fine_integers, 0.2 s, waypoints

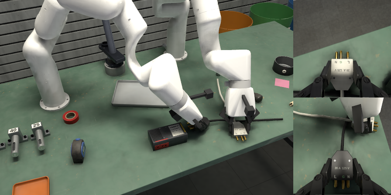R 528 74 43, 17 56 -81, 96 -29 0, 49. L 633 180 30, 44 -26 -86, -50 -87 1, 49. Camera 1045 -472 774, -65 40 -64, 55 84 -3
52825,7357,4308,-21540,-15982,-6984,4918,63321,18016,3035,28014,-7481,7673,4925

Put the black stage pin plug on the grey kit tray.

49242,7294,6863,-21402,-16183,-6880,3388,63284,18042,3033,28010,-7498,7704,3433
